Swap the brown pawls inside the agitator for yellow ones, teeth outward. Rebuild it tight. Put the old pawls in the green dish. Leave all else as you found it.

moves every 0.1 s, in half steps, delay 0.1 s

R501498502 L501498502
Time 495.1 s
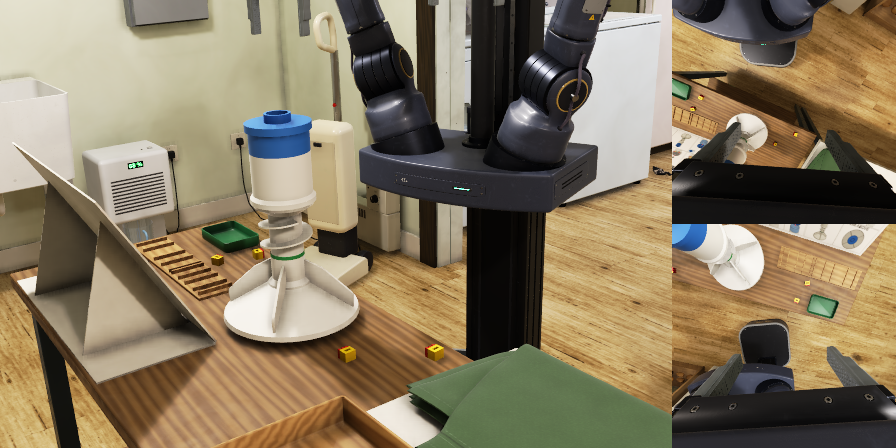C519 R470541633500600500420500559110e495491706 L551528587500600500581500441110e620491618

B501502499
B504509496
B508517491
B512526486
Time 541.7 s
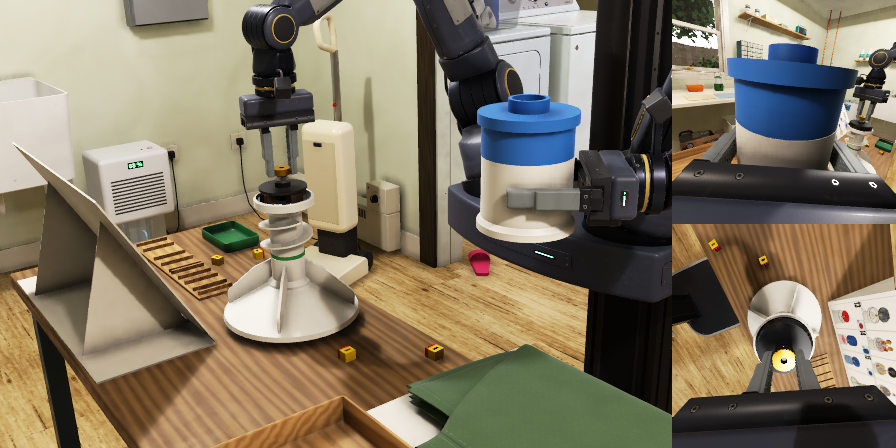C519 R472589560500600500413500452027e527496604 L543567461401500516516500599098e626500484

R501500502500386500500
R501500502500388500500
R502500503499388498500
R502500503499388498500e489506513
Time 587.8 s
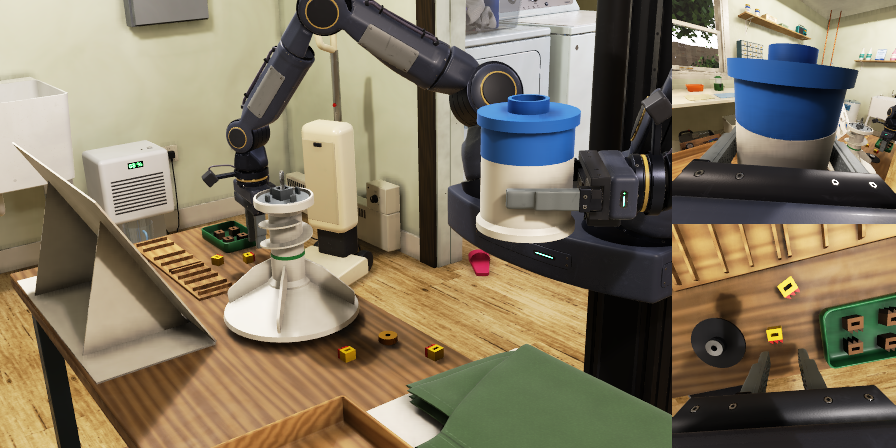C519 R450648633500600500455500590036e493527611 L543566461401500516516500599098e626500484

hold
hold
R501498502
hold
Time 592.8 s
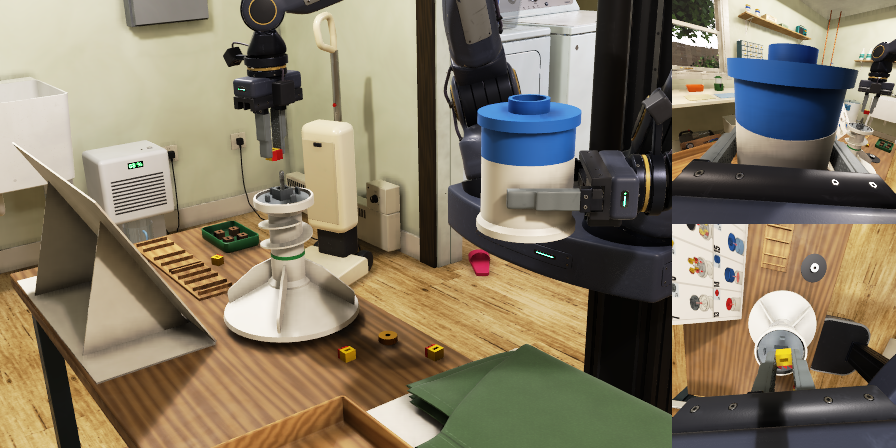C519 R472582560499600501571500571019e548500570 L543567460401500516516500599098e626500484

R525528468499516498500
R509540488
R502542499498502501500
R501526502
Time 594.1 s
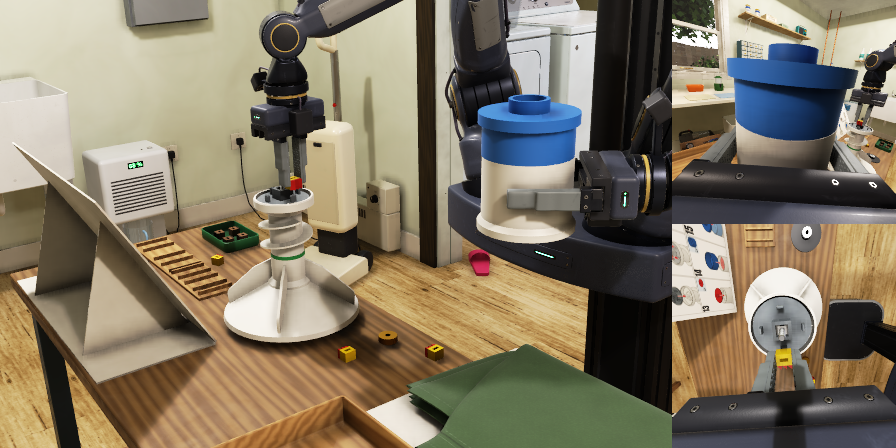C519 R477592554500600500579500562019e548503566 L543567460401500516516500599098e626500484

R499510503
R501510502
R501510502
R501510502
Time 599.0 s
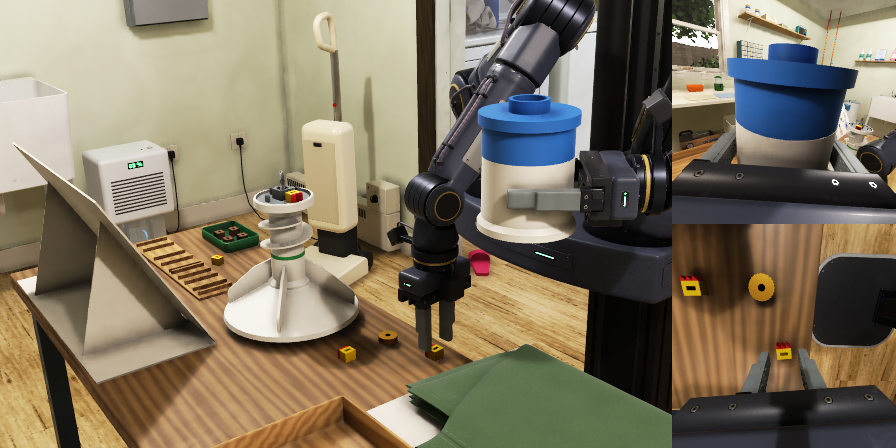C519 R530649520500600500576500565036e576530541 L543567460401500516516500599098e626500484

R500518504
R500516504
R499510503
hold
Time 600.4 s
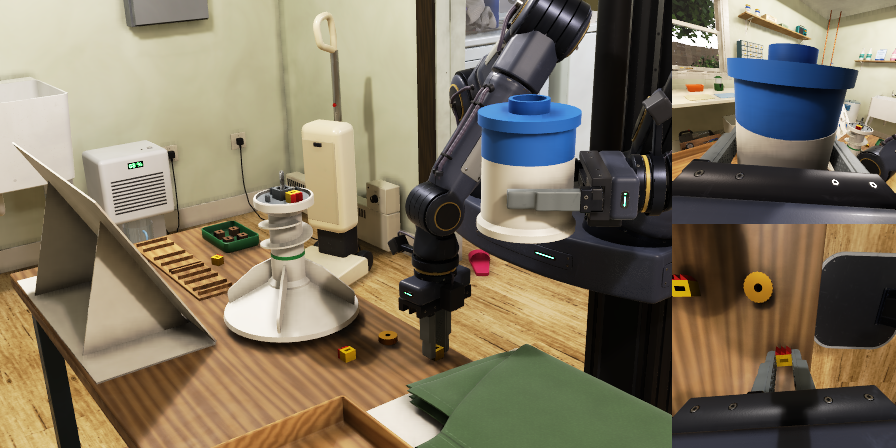C519 R530652520500600500576500565019e574532539 L543567460401500516516500599098e626500484

R496434505
R481410514500502500500
R464400526e506446536
R451394535e497444542
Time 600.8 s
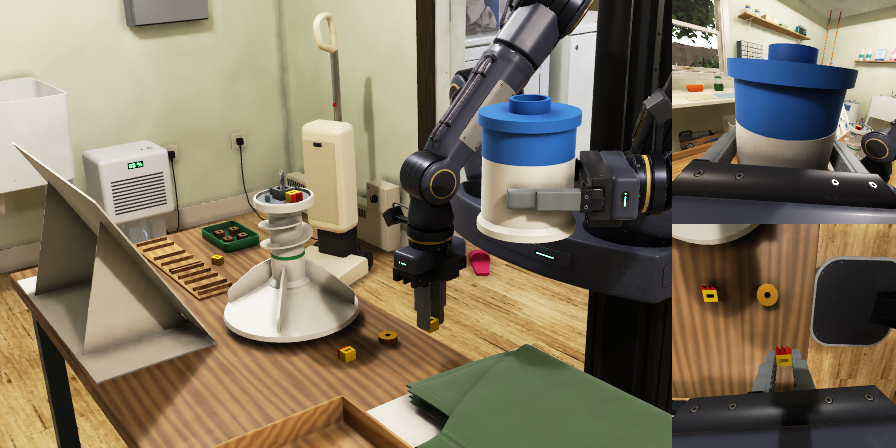C519 R526635523500600499577501564019e576521546 L543567460401500516516500599098e626500484

R447390539e492446545
R444388543502502499500
R445390540
R442388540
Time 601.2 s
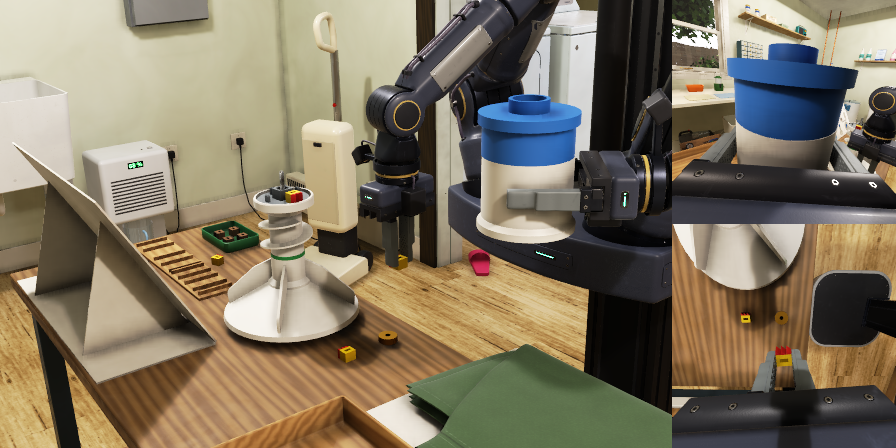C519 R514612531500600499577500564019e574509557 L543567460401500516516500599098e626500484

R443390541
R440398544e480470536
R435408547501502502500
R424428556
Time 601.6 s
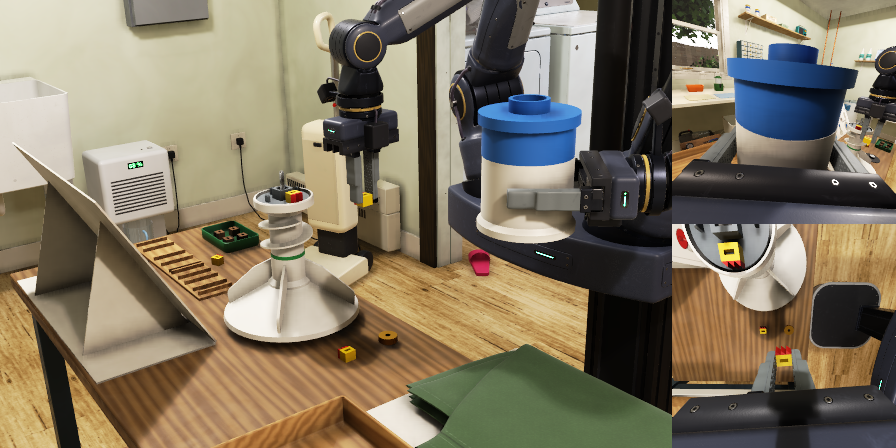C519 R502590540500600500578500563019e569501566 L543567460401500516516500599098e626500484

R414452566
R403472575500502500500
R401486576
R406494576e421508508
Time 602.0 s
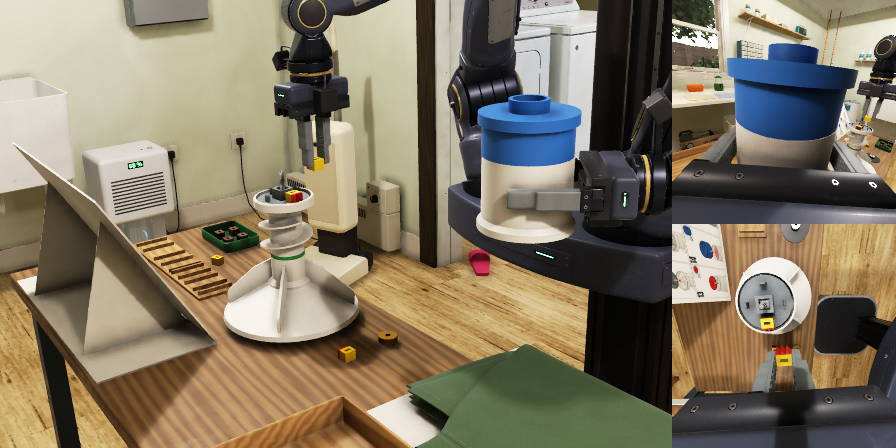C519 R482583555500600500578500562019e554499571 L543567460401500516516500599098e626500484

R414498571e426512505
R442512547
R466528528
R487540513
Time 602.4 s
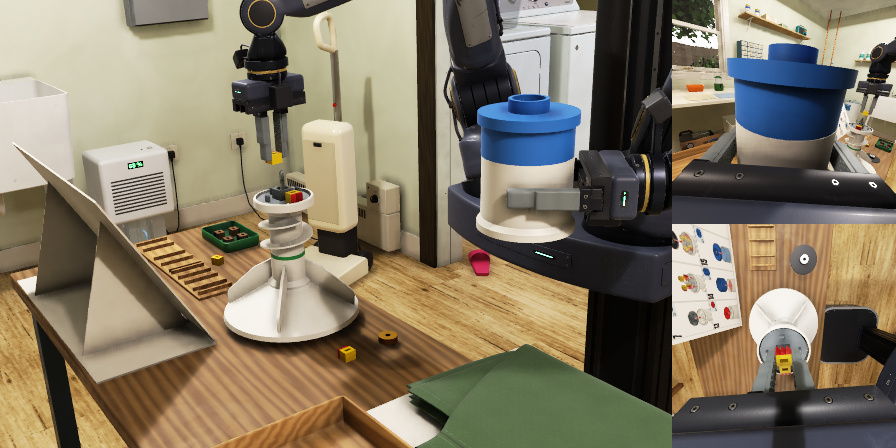C519 R468585565500600500578500562019e542501571 L543567461401500516516500599098e626500484

R497540507
R501526502
R501508502
hold
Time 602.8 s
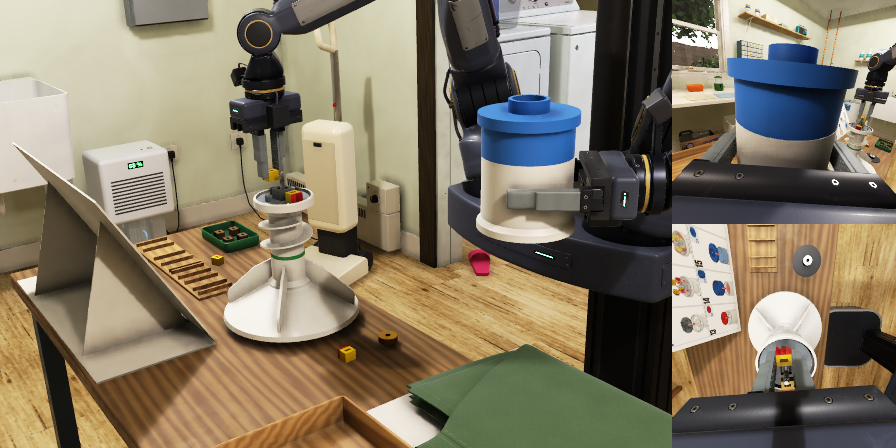C519 R467591566500600500578500562019e540503570 L543567460401500516516500599098e626500484

hold
R501502502
R501506502
R501510502
R501510502
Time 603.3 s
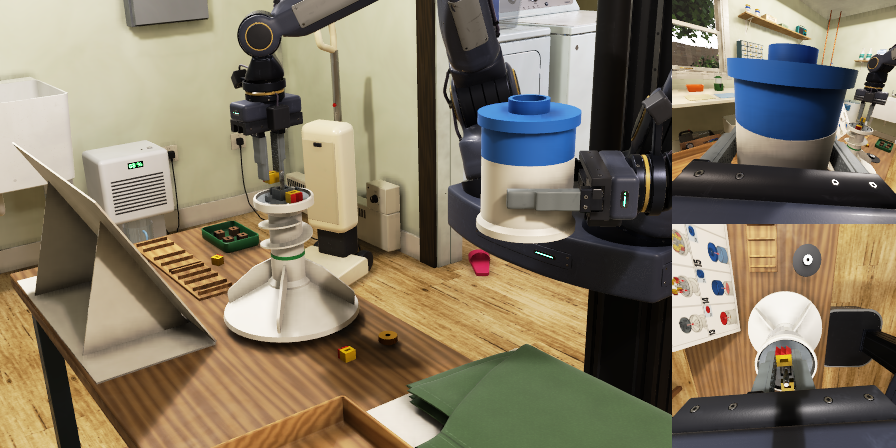C519 R467593566500600500578500562019e539503570 L543567460401500516516500599098e626500484

R501510502
R501510502
R502510503
R502510503
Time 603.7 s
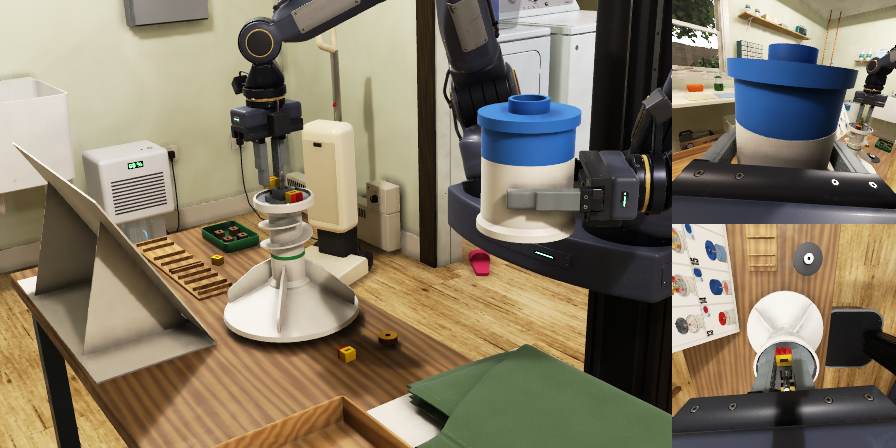C519 R468595566500600500578500562019e539504569 L543567460401500516516500599098e626500484

R499510503
R499510503
R501508502
hold
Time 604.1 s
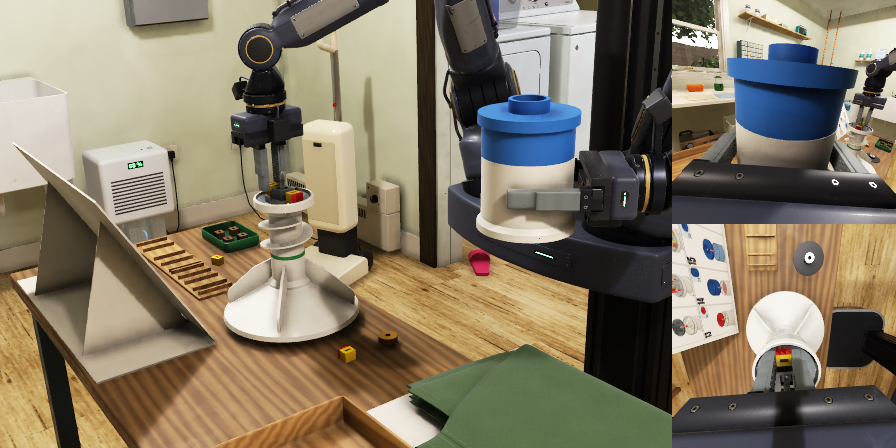C519 R467597566500600500578500562019e538504569 L543567460401500516516500599098e626500484

hold
hold
R502500503500500500511
hold
hold
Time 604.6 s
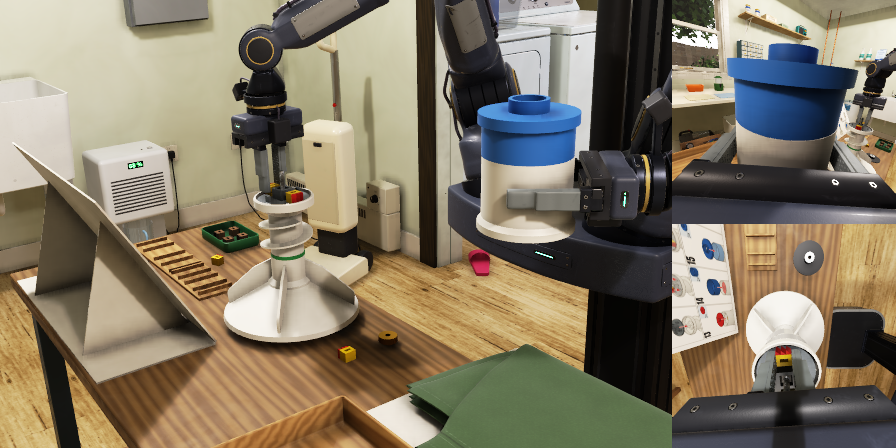C519 R468597566500600500578500562023e538504569 L543567460401500516516500599098e626500484

hold
R499494503
R499472503
R501450502
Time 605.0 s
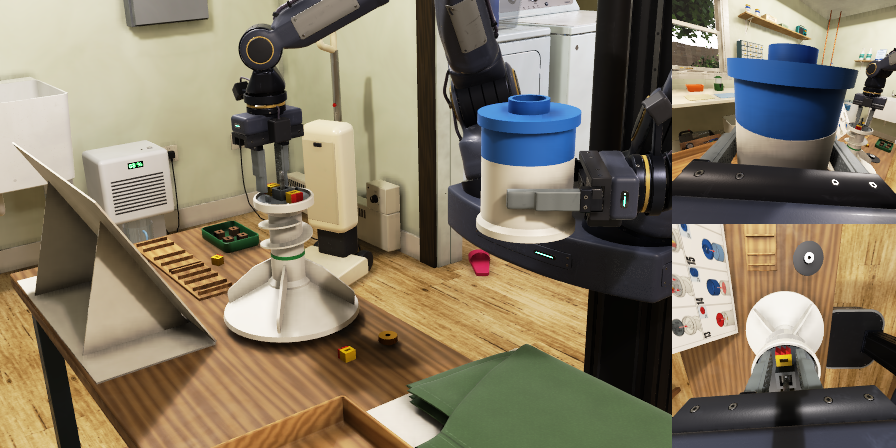C519 R467595566500600500578500562030e539504569 L543567460401500516516500599098e626500484

R503440501
R508442493500500500506
R520464471e525498492
R538482447e536504478
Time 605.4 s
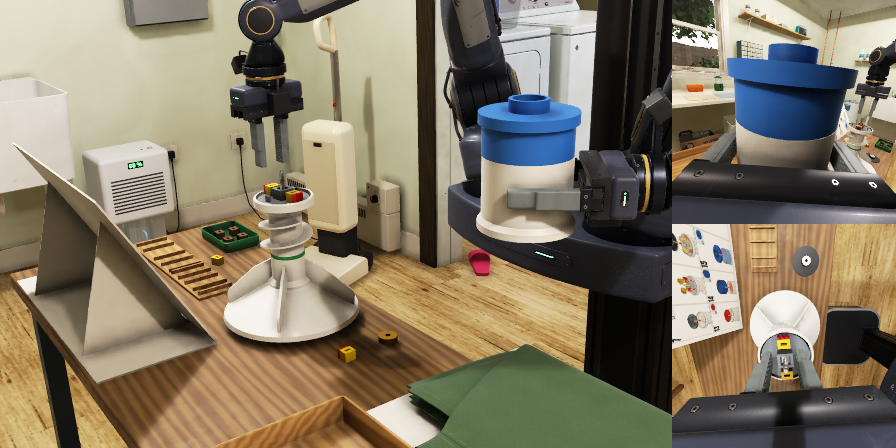C519 R469584563500600500578500562030e544501571 L543567461401500516516500599098e626500484

R554494423e545506470
R564500409500502500500e549510468
R566504404e550514467
R563512408499502498500e545518466
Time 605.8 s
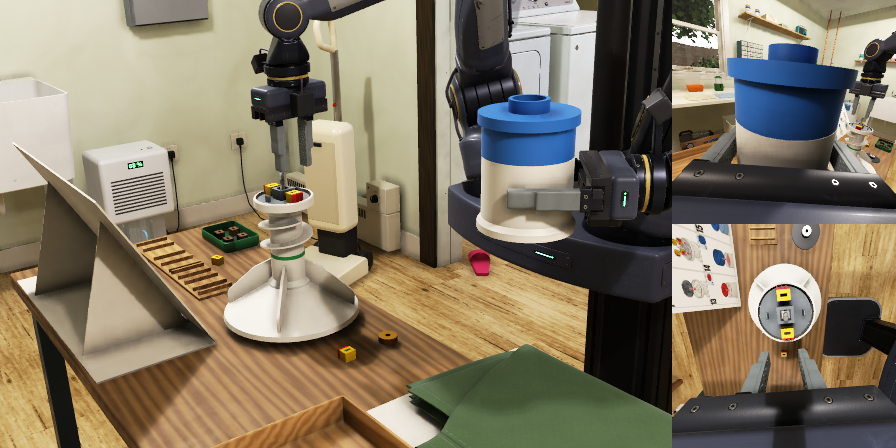C519 R482584544500600501579500561036e554503564 L543567460401500516516500599098e626500484

R553530426499502498500e532522464
R543556439
R531584458498502501500
R520602471
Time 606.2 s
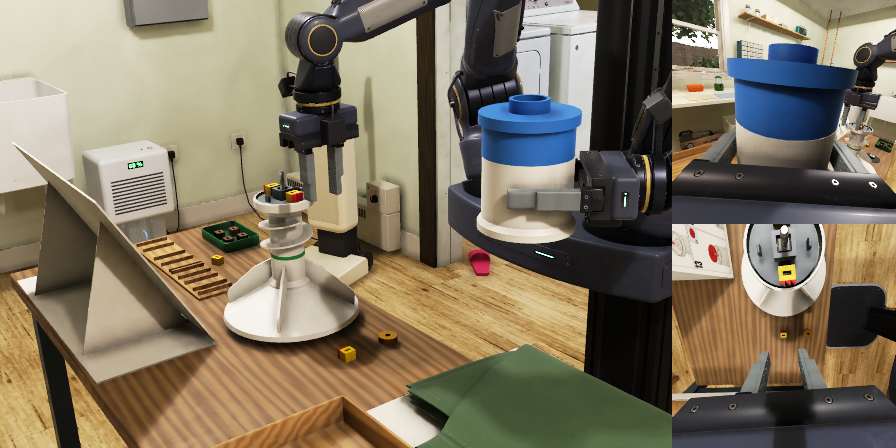C519 R491596530500600500580500560036e559509556 L543567460401500516516500599098e626500484

R515612482499502498500
R512614486499502498500e483552457
R511616484498502501500e485558456
R513616483e483560457
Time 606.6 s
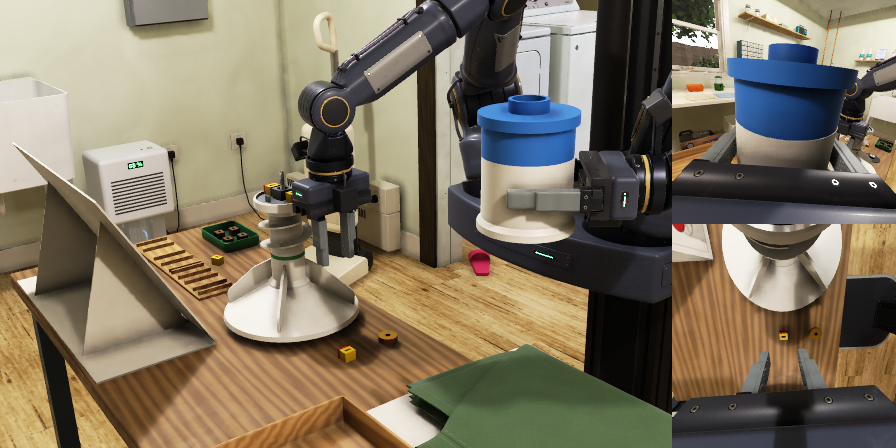C519 R494621525500600500581499559036e556520547 L543567460401500516516500599098e626500485

R512612486498502501500
R512606488
R508588493
R503568498
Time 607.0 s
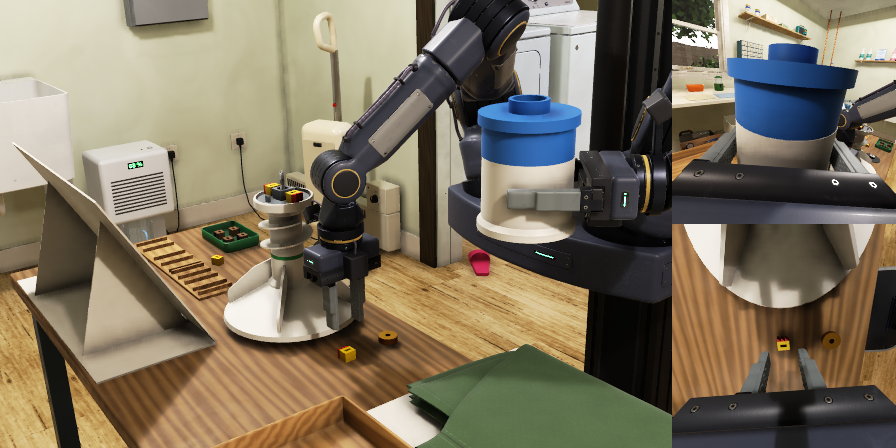C519 R496644522500600500581500558036e551532540 L543567460401500516516500599098e626500484

R501534502
R501510502
hold
hold
R499506503
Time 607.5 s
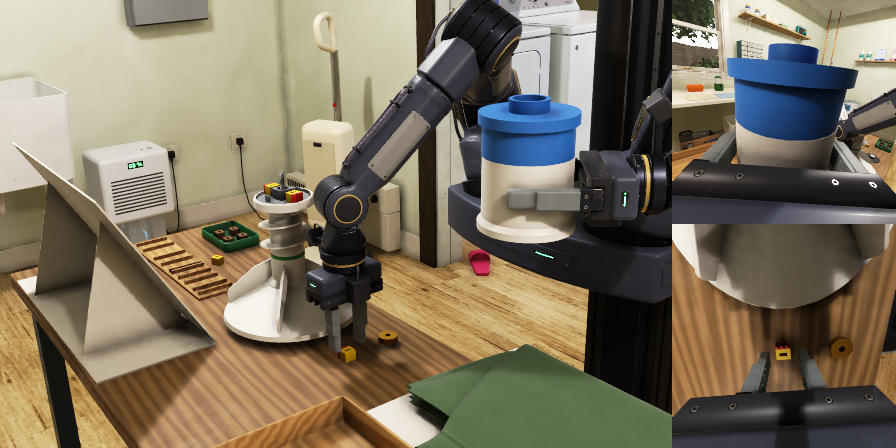C519 R496648522500600500581500558036e550535539 L544567460401500516516500599098e626500484

R499514503500502500500
R501518502
R500518500
R500510500
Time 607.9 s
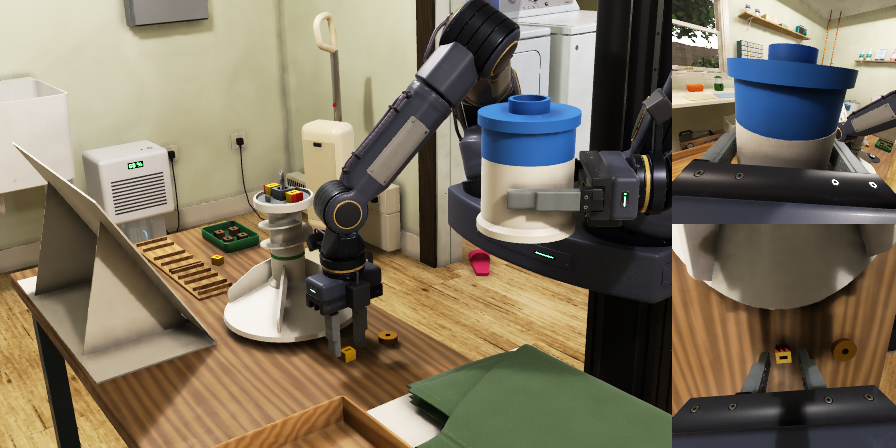C519 R496652522500600500582500558036e548537538 L543567460401500516516500599098e626500484

hold
hold
R501498502500500500464
hold
hold
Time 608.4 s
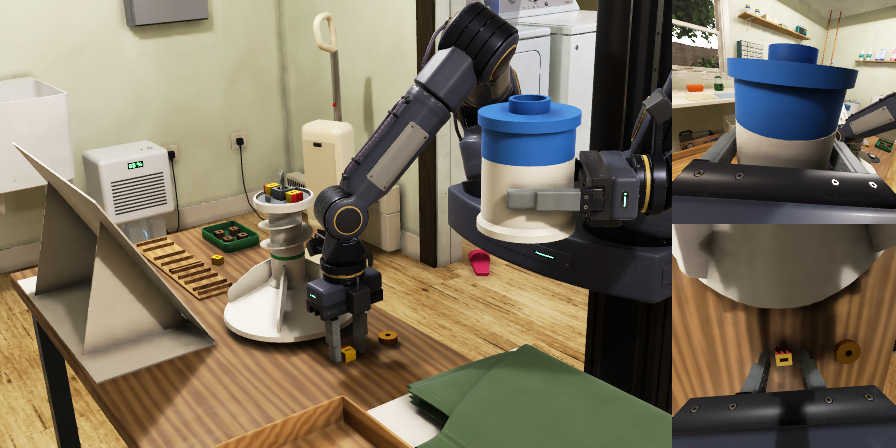C519 R496653522500600500582500558036e548537538 L543567460401500516516500599098e626500484

hold
hold
hold
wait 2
R500468504e512484504
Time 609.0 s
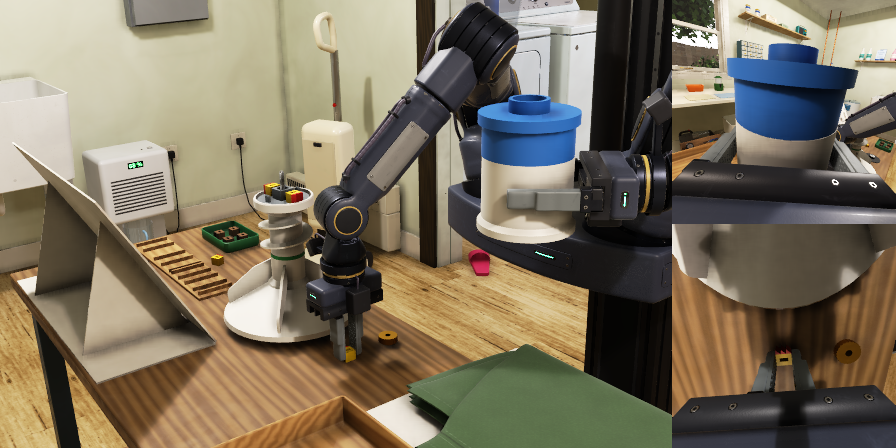C519 R496653522500600500582500558019e548537538 L543567460401500516516500599098e626500484

R499434505500496500500e520462514
R496406509500478500500e519440528
R493392516500460500500e514430538
R490380518500448500500e511424549
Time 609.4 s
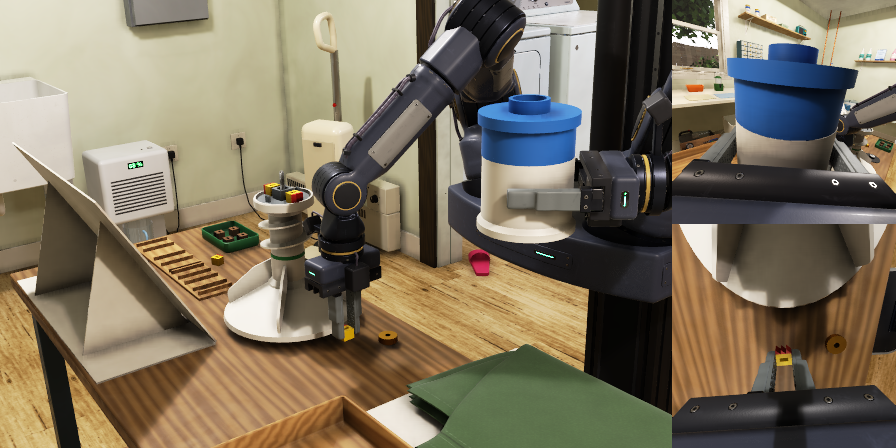C519 R496638523500600500575500566019e552525543 L543567460401500516516500599098e626500484

R489376521502442499500e507426554
R488376523502440499500e504430561
R486374523500438500500e502432564
R484380524500440500500e499442564
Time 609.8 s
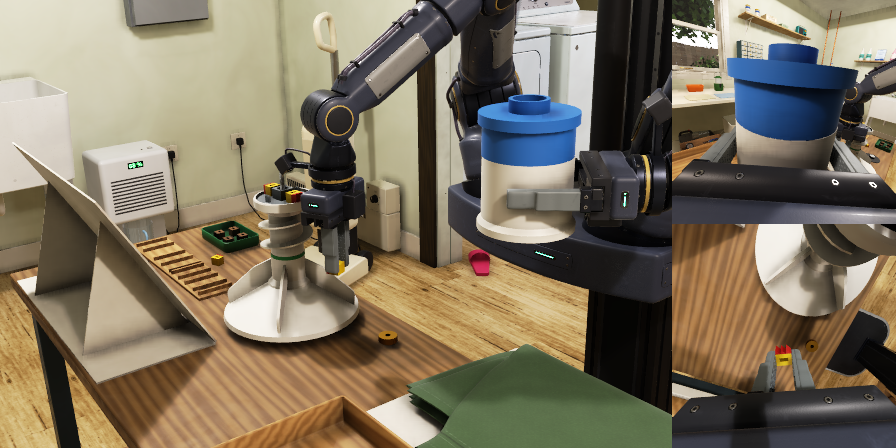C519 R493611527500600500540500592019e554509557 L543567460401500516516500599098e626500484

R483380527502438499500e495448564
R472400538502438499500e482458563
R456422550500436500500e467468557
R436450567500434500500
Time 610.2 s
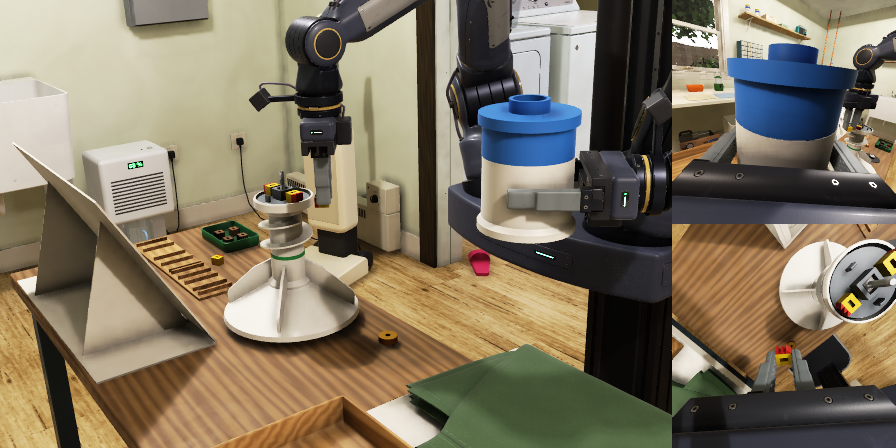C519 R488588533500600500495500600019e550499571 L544567460401500516516500599098e626500484

R422474580500434500500
R423488582500438500500
R429494576500444500500
R451512553501462502500
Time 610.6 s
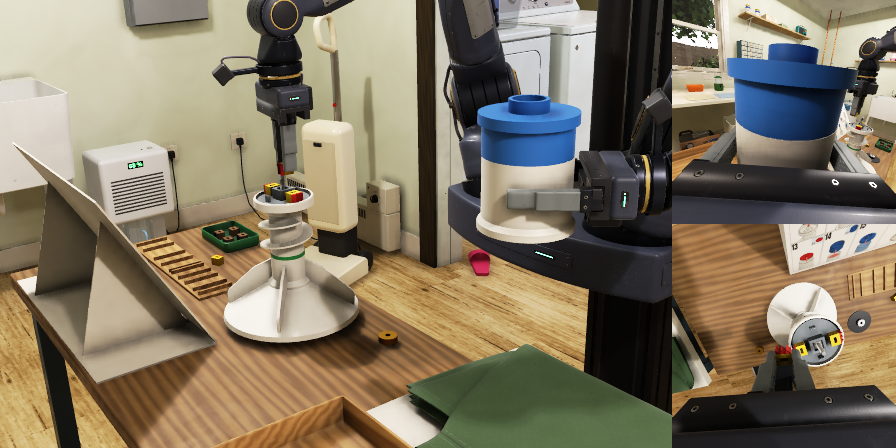C519 R472582550501600500449500586019e537498582 L543567460401500516516500599098e626500484

R472530531501480502500
R489540513
R496540505498498501500e490512483
R501526502e496510486
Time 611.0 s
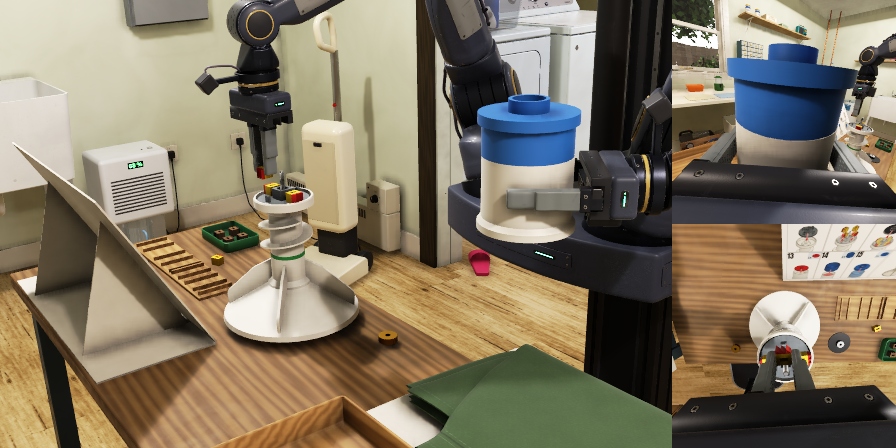C519 R466589555500600500438500578019e533500581 L543567460401500516516500599098e626500484

R501508502500500500500e499504494
hold
hold
R501500502
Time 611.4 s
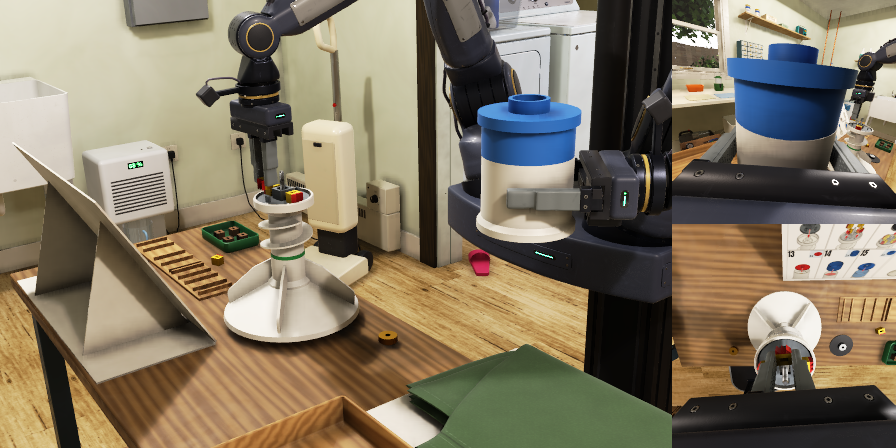C519 R466591555500600500438500578019e533500580 L543567461401500516516500599098e626500484

R503504501
R503508501500498500500
R502510503
R502510503
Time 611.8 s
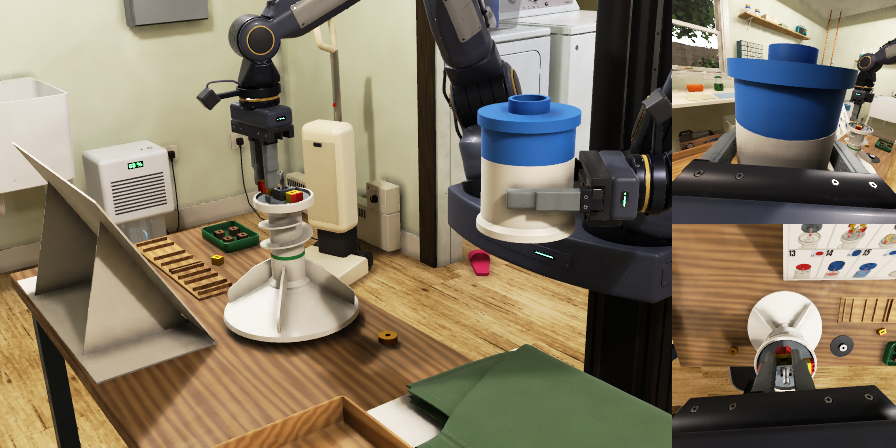C519 R466593555500600500437500578019e533500580 L543567460401500516516500599098e626500484

R501510502
R501510502
R501510502
R501510502
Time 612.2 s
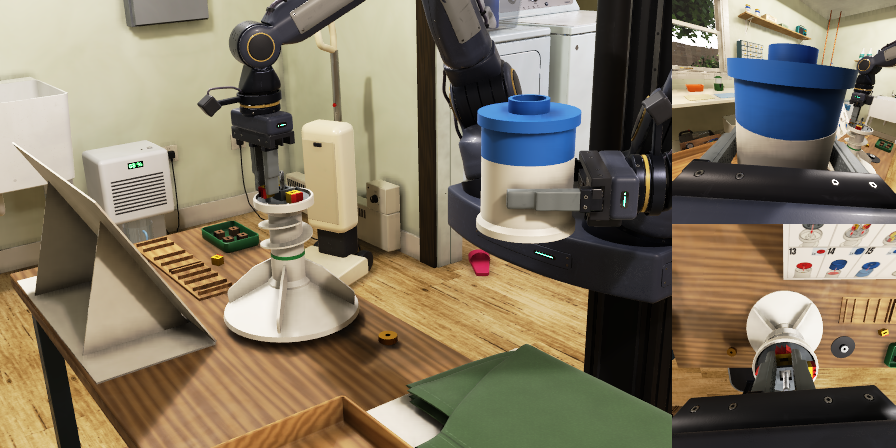C519 R466595555500600500437500578019e532501579 L543567460401500516516500599098e626500484

R501510502
R501510502
hold
hold
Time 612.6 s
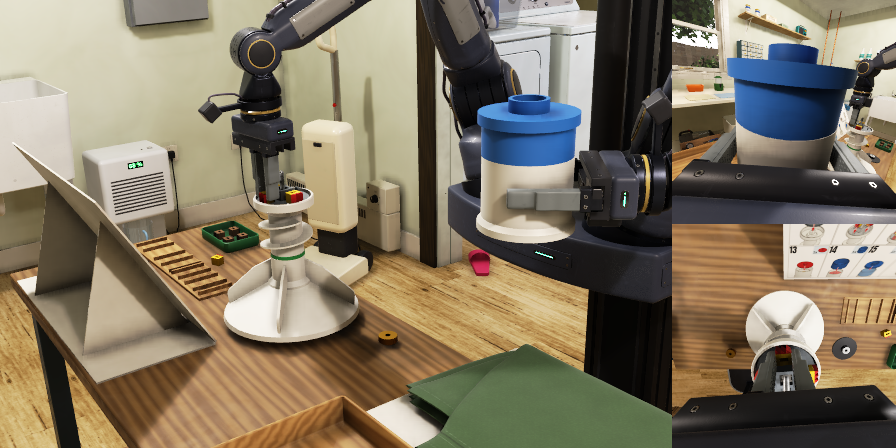C519 R466597555500600500437500578019e531502579 L543567460401500516516500599098e626500484

hold
R500500504498500501511
hold
hold
R501500502
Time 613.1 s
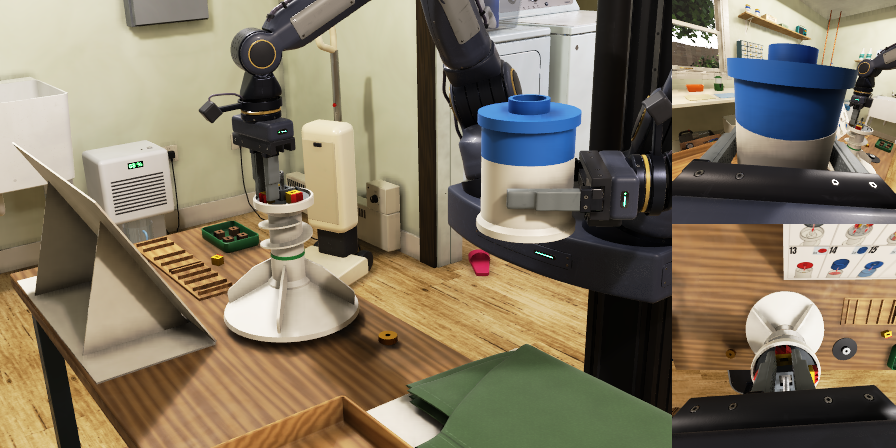C519 R466597555500600500437500578030e531501579 L543567460401500516516500599098e626500484

hold
R501498502
R501484502
R501458502
